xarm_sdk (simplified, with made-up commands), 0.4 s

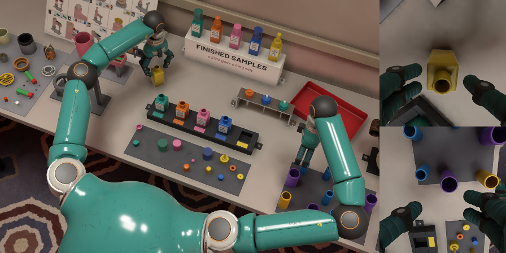R 456 -382 179, -1 1 -100, -100 6 1, 47, tips 0 -33 145, 12 31 147, -12 31 147. L 679 198 83, 1 -1 -100, 72 -69 1, 47, tips 0 32 145, 12 -31 147, -12 -32 147. Base. Camera -411 -304 1520, 52 18 -84, 35 -94 2
right.set_servo_cartesian([456.0, -382.4, 179.1, 179.5, 0.4, -93.6])
right.set_gripper_position(316)
right.move_thumb(0.0, -32.5, 145.5)
right.move_index(11.5, 31.5, 146.7)
right.move_middle(-11.5, 31.5, 146.6)
left.set_servo_cartesian([679.5, 197.7, 83.3, 179.5, 0.1, 46.0])
left.set_gripper_position(316)
left.move_thumb(0.0, 32.4, 145.3)
left.move_index(11.5, -31.4, 146.8)
left.move_middle(-11.5, -31.8, 146.8)
base.move(0.0, 0.0, 0.0)

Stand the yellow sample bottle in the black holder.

right.set_servo_cartesian([456.0, -382.5, 178.9, 179.5, 0.4, -93.6])
right.set_gripper_position(321)
right.move_thumb(0.0, -32.7, 145.5)
right.move_index(11.5, 32.1, 146.6)
right.move_middle(-11.5, 32.1, 146.6)
left.set_servo_cartesian([679.1, 197.5, 65.4, 179.5, 0.1, 46.0])
left.set_gripper_position(240)
left.move_thumb(0.0, 26.1, 145.3)
left.move_index(11.5, -24.9, 146.8)
left.move_middle(-11.5, -25.0, 146.9)
base.move(0.1, 0.0, 0.0)
